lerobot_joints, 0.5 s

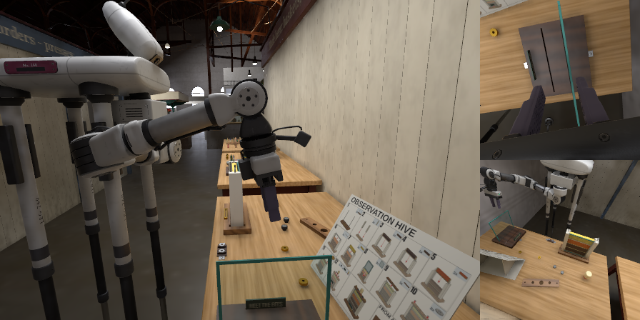R joints 104 95 -73 93 -82 97 -11, 563 -442 365, 18 1 -98, 5 -100 0, 40. Torso joints 675. Base. Camera 485 -910 560, 4 98 -19, 100 -4 -3
{"j1.pos": 103.5, "j2.pos": 95.1, "j3.pos": -72.9, "j4.pos": 92.8, "j5.pos": -81.6, "j6.pos": 96.7, "j7.pos": -11.4, "grip.pos": 36, "t1.pos": 675.2, "forward.pos": 0.0, "left.pos": 0.0, "turn_left.pos": 0.0}

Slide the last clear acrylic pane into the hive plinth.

{"j1.pos": 103.1, "j2.pos": 95.4, "j3.pos": -73.4, "j4.pos": 89.2, "j5.pos": -82.3, "j6.pos": 96.6, "j7.pos": -11.6, "grip.pos": 36, "t1.pos": 675.1, "forward.pos": 0.1, "left.pos": 0.1, "turn_left.pos": 0.0}
